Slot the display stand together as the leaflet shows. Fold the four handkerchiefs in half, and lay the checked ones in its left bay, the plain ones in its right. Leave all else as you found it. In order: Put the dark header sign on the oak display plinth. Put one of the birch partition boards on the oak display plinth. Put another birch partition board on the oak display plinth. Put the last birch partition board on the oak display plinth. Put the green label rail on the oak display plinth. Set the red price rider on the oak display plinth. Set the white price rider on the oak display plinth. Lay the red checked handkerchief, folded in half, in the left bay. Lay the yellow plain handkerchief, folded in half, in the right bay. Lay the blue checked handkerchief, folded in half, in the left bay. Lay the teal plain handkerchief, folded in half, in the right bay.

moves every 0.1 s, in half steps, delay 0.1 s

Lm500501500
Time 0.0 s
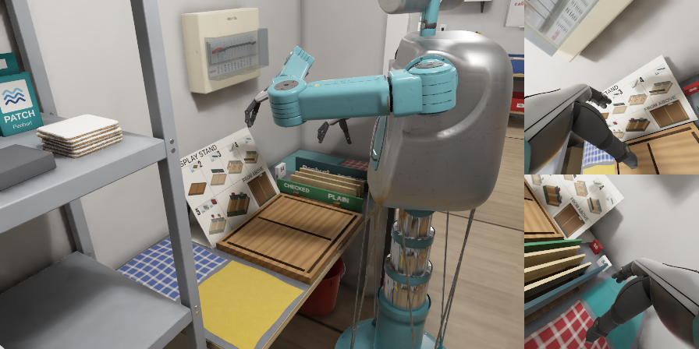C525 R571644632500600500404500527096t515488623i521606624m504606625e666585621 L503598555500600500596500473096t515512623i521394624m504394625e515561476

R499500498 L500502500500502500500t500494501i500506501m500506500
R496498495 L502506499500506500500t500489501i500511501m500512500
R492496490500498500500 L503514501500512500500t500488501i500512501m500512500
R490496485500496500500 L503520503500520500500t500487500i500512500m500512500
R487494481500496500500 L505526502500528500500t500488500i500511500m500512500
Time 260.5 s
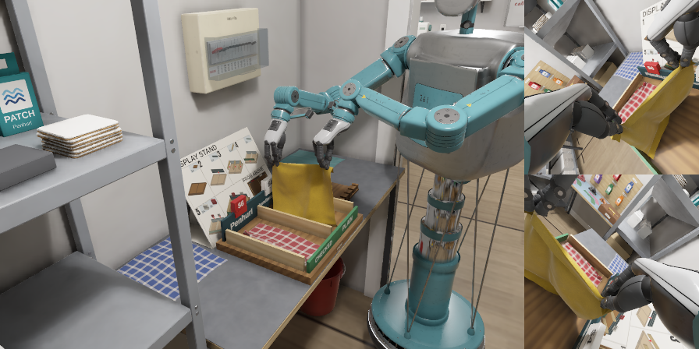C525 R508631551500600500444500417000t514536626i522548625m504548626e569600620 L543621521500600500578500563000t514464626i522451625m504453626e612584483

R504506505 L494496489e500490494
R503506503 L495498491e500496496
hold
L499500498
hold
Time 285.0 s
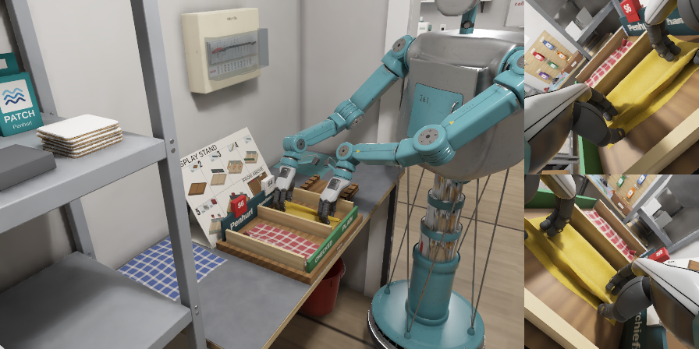C525 R515677559500600500447500415037t515522625i521573625m504574625e582614622 L550676535500600499561501579037t515477624i522424625m504426625e618605510

R496504495t500493500i500505500 L498502494t500511500i500491500m500494501
R499504496 L496502495t500509500i499501501
R497504497t500495500 L496504495i499505501
R496504495m500501501 L495504493t500498500i500501500
R496504495 L497504493t500491500i500502500m500501500
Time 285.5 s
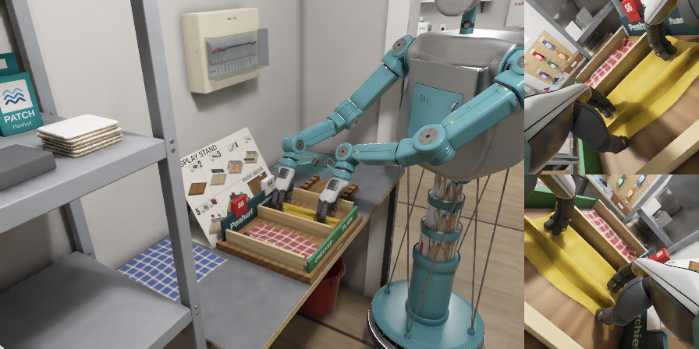C525 R514677557500600500447500415046t515515624i521577625m504576625e581613620 L549676534500600499561501579051t515488624i521420625m504423625e618605510

Rm500502501 L498504494t500489500i500502500m500502500
R499504498
Rt500501500 Lt500494499i500503500m500502500
hold
Rt500504500i500499500m500499500 Lt500499500i500502500
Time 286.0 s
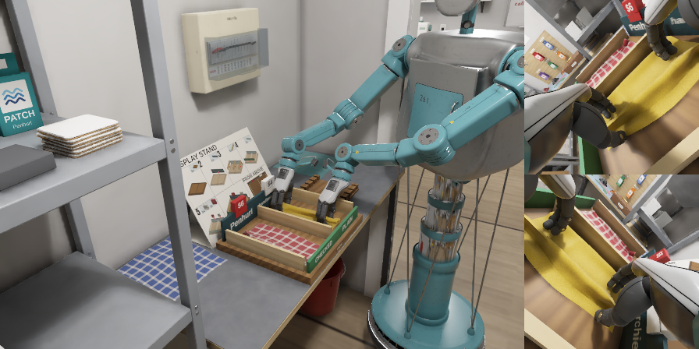C525 R514677557500600500447500415048t515514624i521578625m504576625e581613620 L549676533500600499561501579037t515476623i521422625m504425625e618605509

Rt500508499i500496500m500498500 Li500501500m500501500
Lt500502500
Ri500496500m500498500 Lt500501500
Rt500502500m500498500
Rm500498500 Lt500501500
Rt500499501 Li500500501
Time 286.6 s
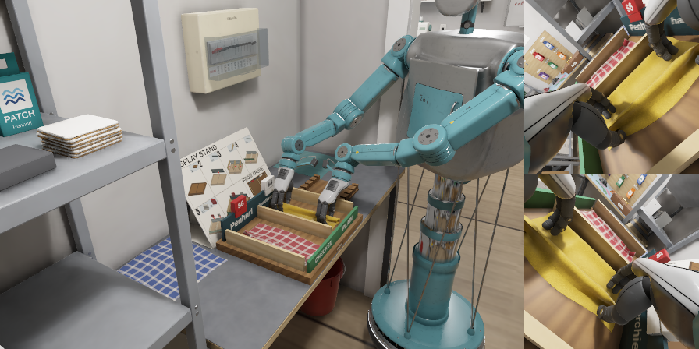C525 R514677557500600500447500415036t515522624i521573625m504572625e581613620 L549676533500600499561501579039t515478624i521422625m504426625e618605509

Rm500499500
Rm500499500
Lt500501501
Rm500499500
R501506504 Li500500499
R504506505 L503504503
R505506509 L507504506
R506506511 L508504510
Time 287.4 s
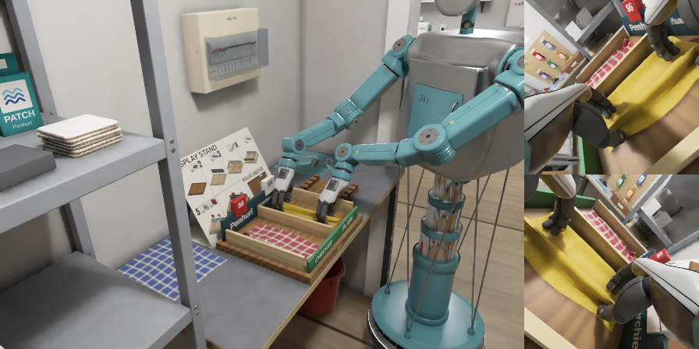C525 R514677557500600500447500415035t515522624i521573625m504571625e581614621 L549676534500600500561500579038t515478624i521422625m504426625e618605509

R506506511 L505504509t500501500
R506506511 L505504509
R506506511 L507504508t500501500
R506506511 L508504510
R506506511 L505504509
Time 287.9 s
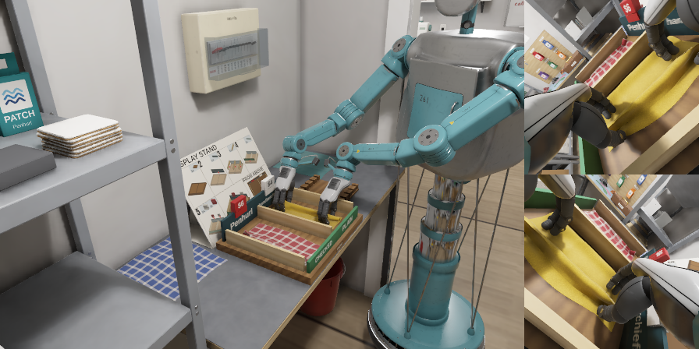C525 R516677559500600500447500415035t515522624i521573625m504571625e582615623 L551676536500600500561500579038t515477624i521422625m504426625e619606510

R506506511 L505504509
R505506509 L505504507
hold
L503504501
hold
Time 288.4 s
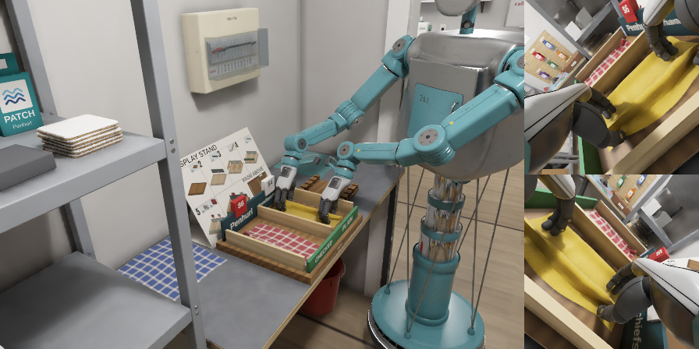C525 R516677560500600500447500415035t515522624i521573625m504571625e583615625 L551676538500600500561500579038t515477624i521422625m504426625e619606511

hold
Rt500498500i500501500m500501500 Lt500502500
Rt500493500i500505500m500506500 L501504497t500507501i500497501m500495501
R498506501t500488500i500510500m500512500 L499504496t500512501i500494501m500491501
R497504499t500488500i500511500m500512500 L498504494t500513500i500493500m500490500
R497504497t500490500i500510500m500511500 L498504494t500512500m500491500
R497504497t500492500i500507500m500508500 L497504493t500505500i500496500m500493500
R497504497t500494500i500505500m500506501 L497504493i500497500m500495500
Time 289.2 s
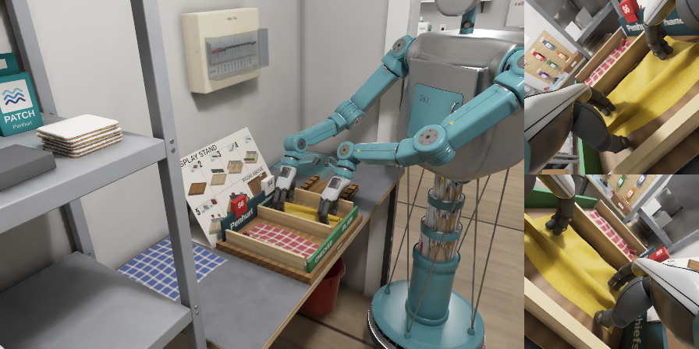C525 R516677560500600500447500415060t515510624i521585625m504584625e582615624 L551676537500600499561501579060t515491625i521416625m504416625e619606510

Rt500499500 Lm500496500
R499504498t500502500i500501500 L499504496
Ri500498500m500501501
Ri500497500 Li500501500m500499501
Lt500498499m500500501
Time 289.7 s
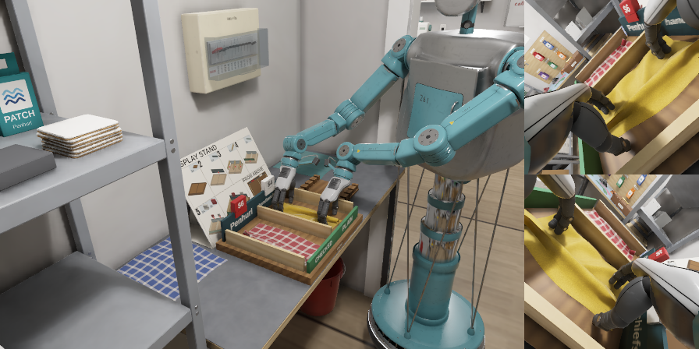C525 R515677559499600500447500415063t515508624i521586625m504586625e582615623 L550676536500600499561501579064t515492625i521414625m504413625e619606510

Rm500501501 Lm500501501
R500502500m500500501 L499502498i500501500
R500498500 L501496497t500501500i500501500
R500490500 L502488499
R502478499m501500500 L500476500m500501500
R502466499m500499499 L498464501
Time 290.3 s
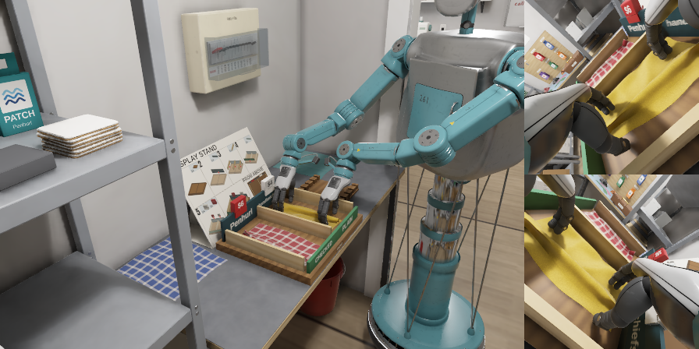C525 R516674559500600500447500415063t515508624i521585625m504586626e582615624 L551674536500600499561500579062t515491624i521415625m504414626e618605508

R502456499 L499454498
R504450494 L498450490500502500500
R512450487498504501500 L494452479500508500500e490480457
R518460480500514500500 L490462461500514500500e491476441
R521476475499524498500 L487476447500520500500
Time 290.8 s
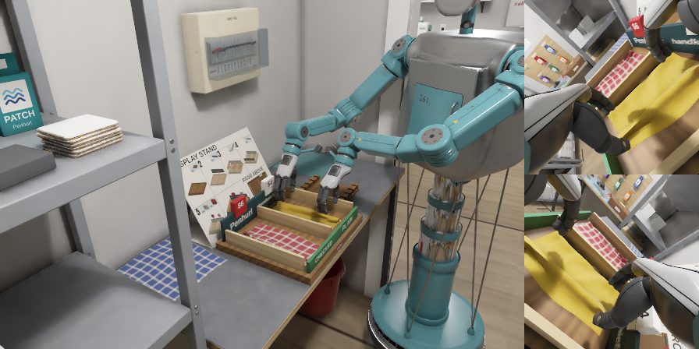C525 R518662557500600500443500418062t515508624i521585625m504585625e582614627 L549662531500600499565501576062t515492624i521415625m504414626e616601498

R523486470499530498500 L484486440502524499500
R526488467500532500500 L483488438501526497500
R530488465500532500500 L483488438500526500500
R532488465500530500500 L485490437500524500500
R531488463500530500500e517512466 L485490437500524500500
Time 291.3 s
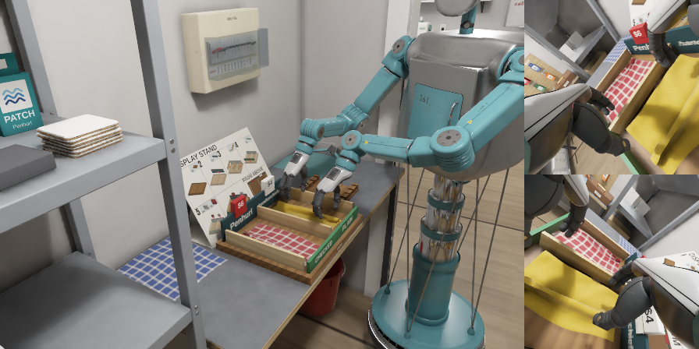C525 R525658548500600500422500437062t515508624i521585625m504585625e588619620 L545658515500600500581500559062t515492624i521415625m504414626e620598481

R529488464502532499500e510504469 L483488438500524500500
R530488465502532499500e502498471 L484490435500524500500
R529488464500532500500e500496470 L485490437502524499500
R530488465500530500500e503498467 L484488440502524499500
R527488469500528500500e509500460 L485490444501522502500
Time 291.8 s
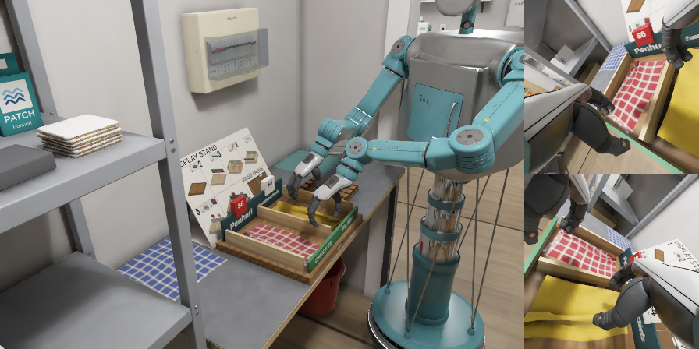C525 R533655539500600500407500463062t515508624i521585625m504585625e589620612 L541655498501600500592499538062t515492624i521415625m504414626e624592468

R524490472500524500500 L488492451501518502500
R519494478500520500500 L490494461500514500500
R513496484500514500500 L491494471500510500500
R507498491500508500500 L496496482500508500500
R504498494500504500500 L498498490
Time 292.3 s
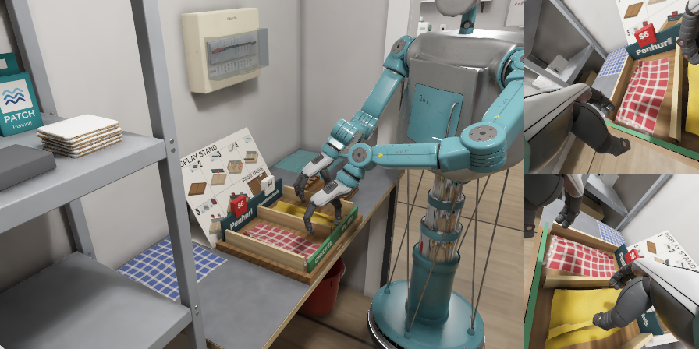C525 R538653533500600500402500478062t515508624i521585625m504585625e592620604 L538653489500600500596500526062t515492624i521415625m504414626e627589464

hold
hold
hold
B501502499
B505506496
B510512491
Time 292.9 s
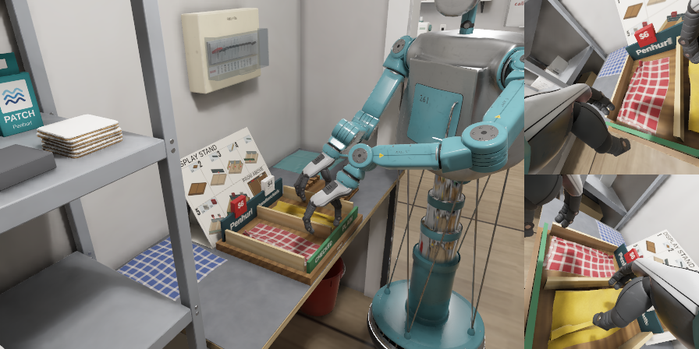C525 R538653533500600500402500479062t515508624i521585625m504585625e592620603 L538653488500600500597500525062t515492624i521415625m504414626e626589462

B515518486
B520523481
B525528477
B530534473
B533538470
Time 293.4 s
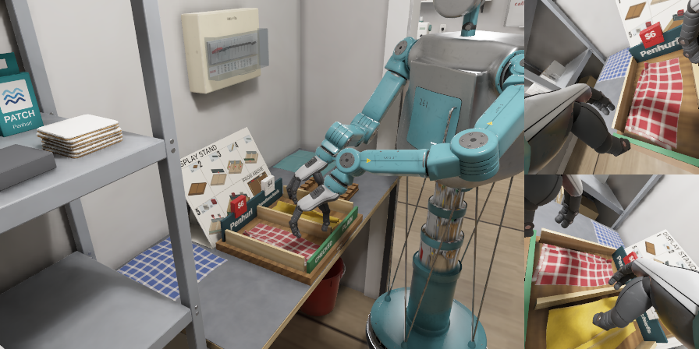C525 R529653525500600500401500487062t515508624i521585625m504585625e589620591 L525653481500600500598500518062t515492624i521415625m504414626e611589448

B536541467
B540544464
B542547461
B544549460
B545550459
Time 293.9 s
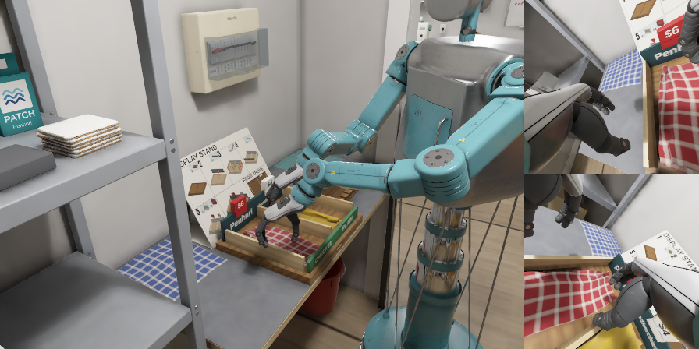C525 R511653513500600500400500501062t515508624i521585625m504585625e580620570 L501653470500600500600500504062t515492624i521415625m504414626e581589425

B546551459
B546551459
B545550459
B543548460
B541546462
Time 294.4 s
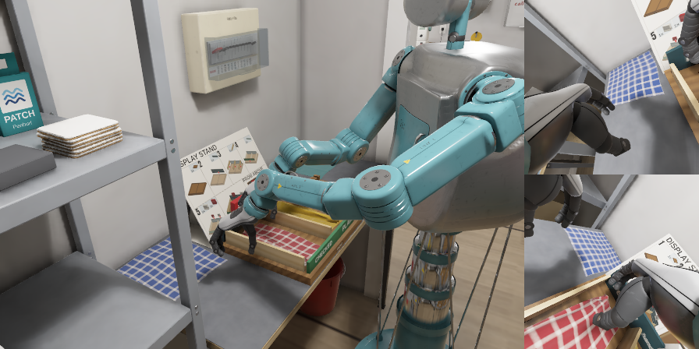C525 R489653503500600500402500517062t515508624i521585625m504585625e566620548 L472653462500600500599500487062t515492624i521415625m504414626e545589405

B539544465
B536541468
B532536471
B528532474
B524527478
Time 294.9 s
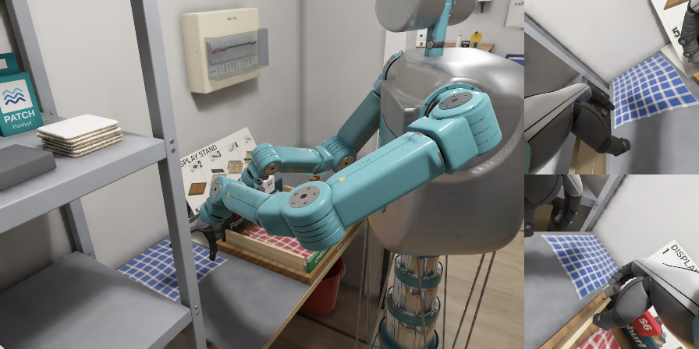C525 R471653498500600500404500529062t515508624i521585625m504585625e554620533 L450653459500600500597500475062t515492624i521415625m504414626e515589394

B519522482
B514516487
B509511491
hold
hold
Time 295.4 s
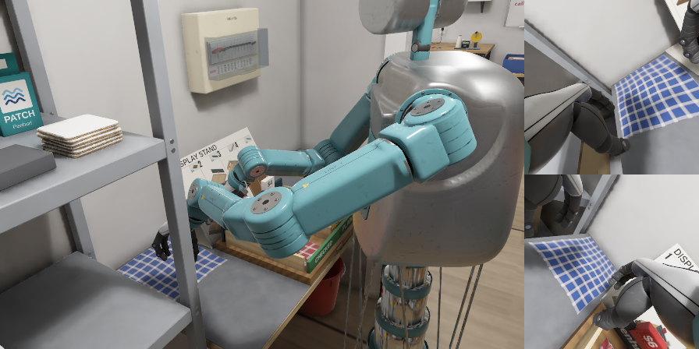C525 R465653497500600500406500534062t515508624i521585625m504585625e549620528 L441653459500600500596500471062t515492624i521415625m504414626e503589391

hold
hold
hold
hold
R500508500e508516482 L501508502e512536504
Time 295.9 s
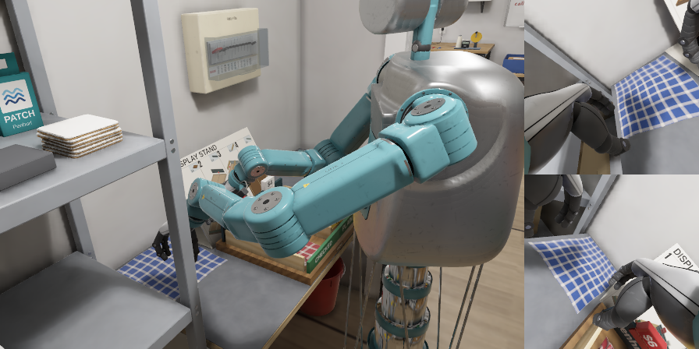C525 R465653497500600500406500534062t515508624i521585625m504585625e549620528 L442653459500600500596500471062t515492624i521415625m504414626e504589391

R500524500e518538461 L501524502e527584509
R500538500e522554449 L502538499e535608515
R500536500e520552450 L499536498e533602520
R500522500e517538453 L499524498e532582524
Re513516461 L500508500e525552523
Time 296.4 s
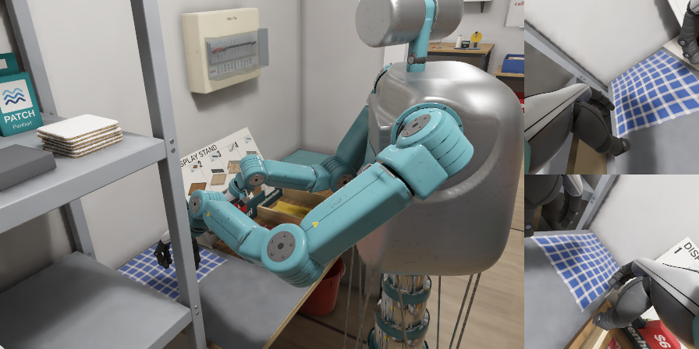C525 R465661497501600500406501534062t515508624i521585625m504585625e554631516 L442661459501600500596499471062t515492624i521415625m504414626e512613395

Le514520514
hold
hold
hold
R497504499t500505500i500495500m500496500 L496504500t500495500i500505500m500505499
R495510498500502500500i500494500m500495500e493498509 L490508497500502500500t500494500
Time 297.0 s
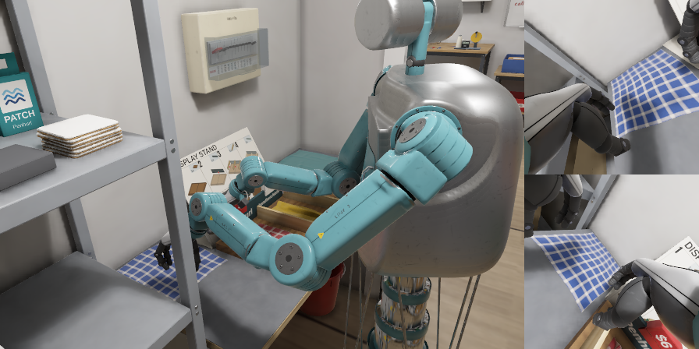C525 R465661497500600500406500534062t515508624i521585625m504585625e554631514 L442661459500600500596500471062t515491624i521415625m504415626e514615397

R488518496501504502500t500505500m500495500e487494516 L482516496500504500500i500505500m500505500
R482526496501506502500i500498500m500499500e481490518 L473524497501506502500t500497500i500502500m500501500
R474534495501506502500t500506500i500496500m500498500e476486515 L468532495501506502500t500499500m500501500
R474538493501508502500t500501500i500499500m500499500e472484510 L466536494501506502500t500497500i500502500m500501500
R474542495501508502500i500501500e473484508 L466538494501508502500t500500501i500501500
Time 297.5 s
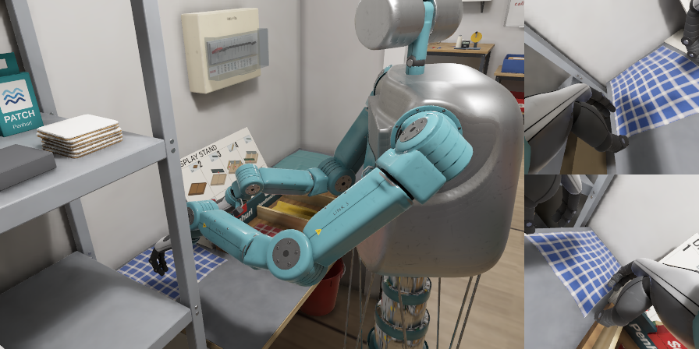C525 R460668496499600501407499538048t515516624i521578625m504580625e549628517 L435667458500600500594500467051t515486624i521420625m504420625e512614400

R480542497501506502500i500502500e477484507 L468540495501508502500t500501500
R487542499e482488509 L478544498501504502500t500501500
R494540500498502501500e487490511 L489542498
R498534501e491494510 L497538499
R499526498e494496507 L500528500
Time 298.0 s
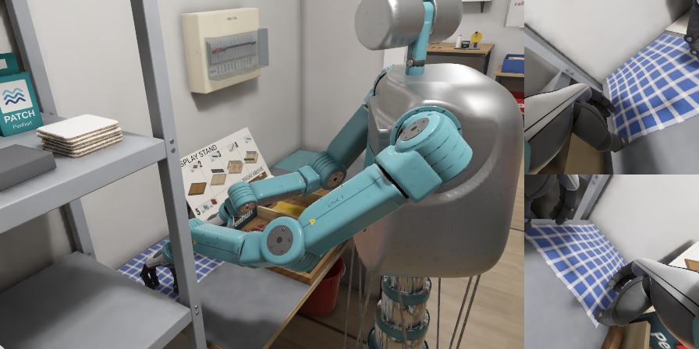C525 R457679495499600501409498542050t515515624i521579625m504580625e544625520 L429678457499600501593502463050t515486624i521421625m504421625e510612408

R500518500e496496506 L500520500
R500510500e496496506 L498512501
hold
R500502500
hold
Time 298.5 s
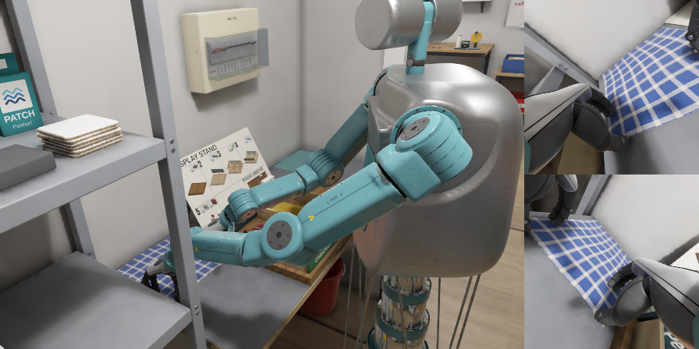C525 R456682495498600501409498542050t515515624i521579625m504580625e543624521 L429682457498600501593502463050t515486624i521421625m504421625e510612410

hold
hold
R500502500 L500504500
R500504500 L500506500
R500506500 L500506500
R500506500 L500506500
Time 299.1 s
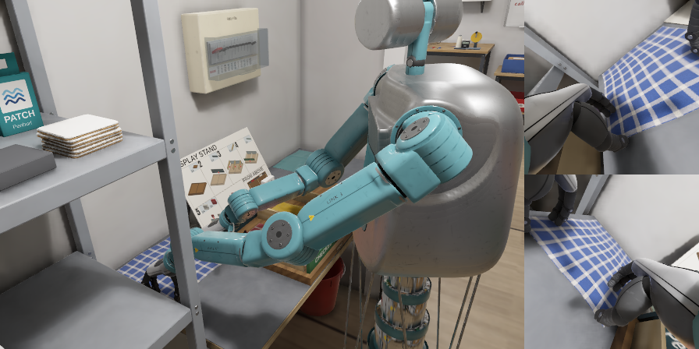C525 R456683495498600501409498542050t515515624i521579625m504580625e543624520 L429683457498600501593502463050t515486624i521421625m504421625e510612411

R500506500 L500506500
R500504500 L500506500
R500504500
R500506500
hold
hold
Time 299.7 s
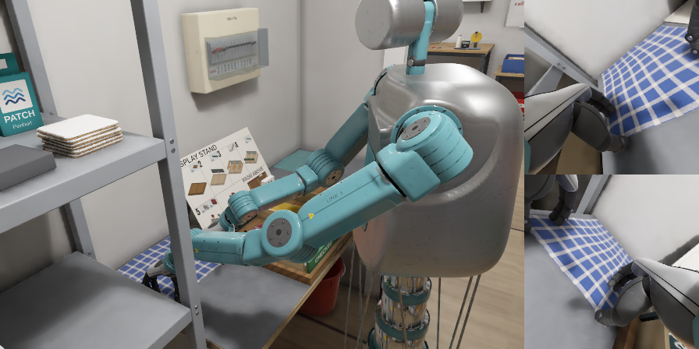C525 R456684495498600500409498542050t515515624i521579625m504580625e543624520 L429683457499600501593502463050t515486624i521421625m504421625e510611412

Rt500503500i500497500m500497500 Lt501497500i500503500m500503500
Rt500505500i500495500m500495500 Lt501495500i500505500m500505500
Rm500495500 L500508500i500505500
Ri500495500m500495500 Li500505500m500505500
Rt501505500i500496500m500495500 L500506500t500495500i500505500m500505500
Ri500496500m500495500 Li500505500m500505500
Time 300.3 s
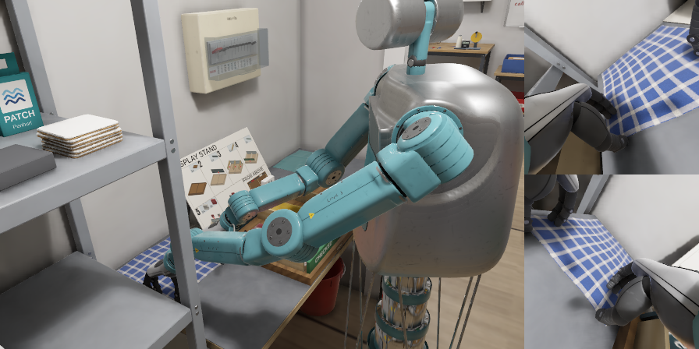C525 R457684495499600500409499542041t514517624i521573625m504572625e543624520 L429683457499600501593501463042t514485624i521428625m504428625e510611412

R499506503t501505500i500496500m500495500 Lt501495500i500505500m500505500
Rt501505500i500496500m500495500 Lt501494500i500505500m500505500
Rt501505500i500496500m500495500 Li500505500m500505500
Rt501506500i500496500m500495500 Lt501494500i500505500m500505500
Rt500506500i500496500m500495500 L499508498t501493500i500505500m500505500
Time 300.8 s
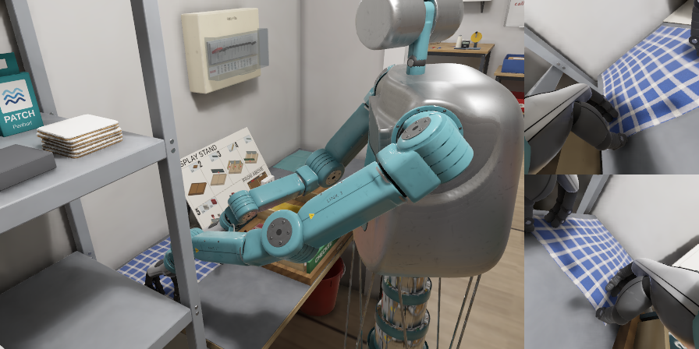C525 R457684495499600500409499542032t515519625i521567625m504565625e543624520 L429683457499600501593501463031t515482625i521436625m504435625e510611412

Rt500507500i500496500m500495500 Li500505500m500505500
Rt500507500i500496500m500495500 Lt500492500i500505500m500505500
Rt500508499i500495500m500495500 L499506498t500492500i500506500m500505500
Rt501508499i500495500m500495500 Lt500492499i500506500m500505500
Rt501508499i500495500m500495500 Lt500491499i500506500m500505500
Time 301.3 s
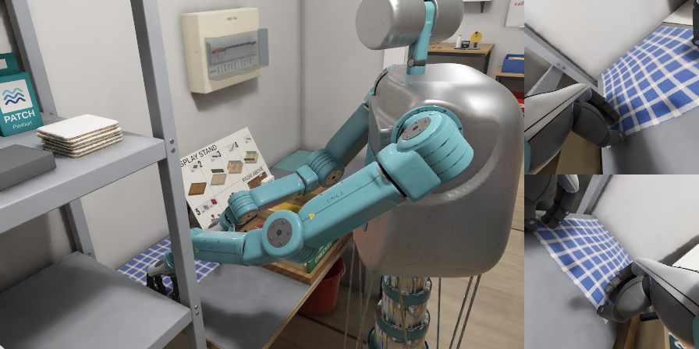C525 R457684494499600500409499542019t515525625i521560625m504557625e543624520 L429683457499600501593501463017t515476625i521444626m504443625e510612411

Ri500495500m500495500 Lt500491499i500506499m500505500
Rt500506500i500495500m500495500 Li500506499m500505500
Rt500506500i500495500m500495500 L499508498t500494500i500506499m500505500
Rt500507500i500495500m500494500 Lt500494500m500505500
Rt500508500i500494500 Lt500493500m500505500
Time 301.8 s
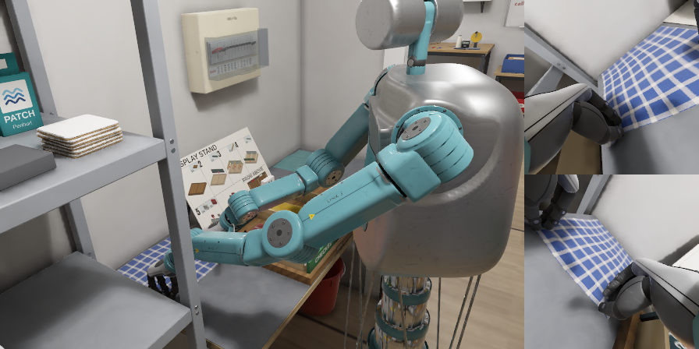C525 R457683494498600500409498542007t515530625i521553626m504550626e543624520 L429683457498600501593502463003t515469625i521452625m504451626e510611412

Rt500508500i500494499 Lt500491500
Rt500509499 L499508498t500491499
Rt500510499 L499508498t500490499
Rt500509499 Lt501490499
Rt500509499 L499506498t501490499
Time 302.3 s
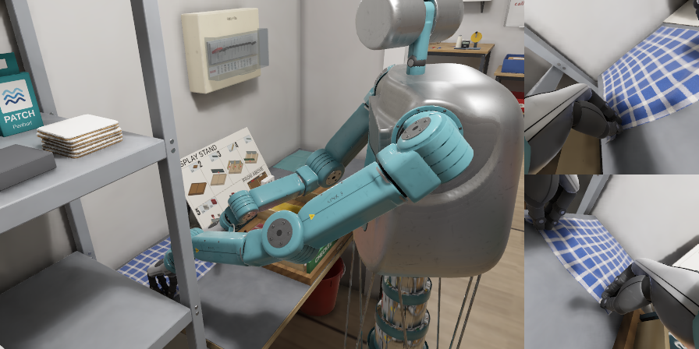C525 R457683494498600500409498542000t515537626i521548625m504547626e543624520 L429683457498600501593502463000t514462626i521452625m504453626e510612411

Rt500510499 Li499500500
Rt501508499i500499500 Lt501491497i499504499m500502499
Rt501509497i500496499m500498499 L499508498t501487496i499507497m500503498
Rt501513496i499492497m500497498
hold
